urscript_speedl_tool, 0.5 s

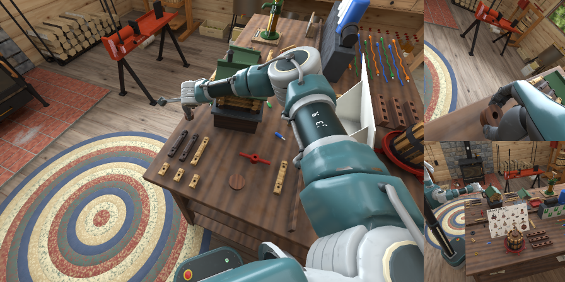R -106 580 559, 0 100 0, -23 0 97, 32, tips 15 23 124, 24 69 125, 6 71 125, -10 41 57, -22 41 52. Base. Camera 631, 0 82 58, 100 0 0

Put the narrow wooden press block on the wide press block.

speedl(in_tool([-0.012, -0.065, -0.174, 0.00, -0.01, 0.00]), a=5)
rq_move(210)
set_thumb([0.000, 0.000, 0.000])
set_index([0.000, 0.000, 0.000])
set_middle([0.000, 0.000, 0.000])
set_ring([0.000, 0.000, 0.000])
set_little([-0.001, 0.001, -0.003])
set_base([0.000, 0.000, 0.000])
